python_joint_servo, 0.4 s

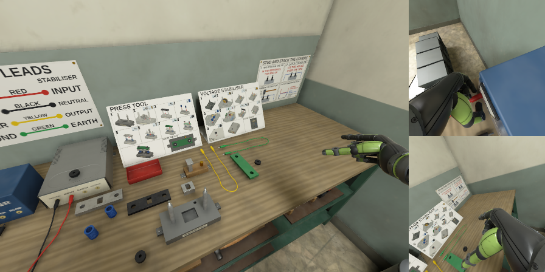R joints 58 91 -53 131 40 -48 132, 493 -329 315, 66 56 -50, 65 -76 0, 72, tips 15 -12 123, 15 106 124, 6 43 74, -10 40 66, -21 39 60. L joints -24 66 34 55 58 -56 88, 277 809 25, 57 -10 -82, 39 -84 38, 13, tips 18 -27 107, 17 -67 108, 6 -44 73, -10 -41 63, -21 -39 59. Torso joints 468. Base. Camera 107 9 602, 80 7 -59, 9 -100 0
right.servo_j([1.014, 1.593, -0.926, 2.284, 0.705, -0.835, 2.307])
right.gripper.move(0.072)
right.move_thumb(0.015, -0.012, 0.123)
right.move_index(0.015, 0.106, 0.124)
right.move_middle(0.006, 0.043, 0.074)
right.move_ring(-0.010, 0.040, 0.066)
right.move_little(-0.021, 0.039, 0.060)
left.servo_j([-0.422, 1.148, 0.585, 0.963, 1.009, -0.984, 1.528])
left.gripper.move(0.013)
left.move_thumb(0.018, -0.027, 0.107)
left.move_index(0.017, -0.067, 0.108)
left.move_middle(0.006, -0.044, 0.073)
left.move_ring(-0.010, -0.041, 0.063)
left.move_little(-0.021, -0.039, 0.059)
torso.move(0.468)
base.move(0.000, 0.000, 0.000)

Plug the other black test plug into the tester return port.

right.gripper.move(0.071)
right.move_middle(0.006, 0.043, 0.075)
left.servo_j([-0.523, 1.130, 0.703, 1.049, 0.991, -1.030, 1.550])
left.move_middle(0.006, -0.043, 0.074)
left.move_ring(-0.010, -0.041, 0.065)
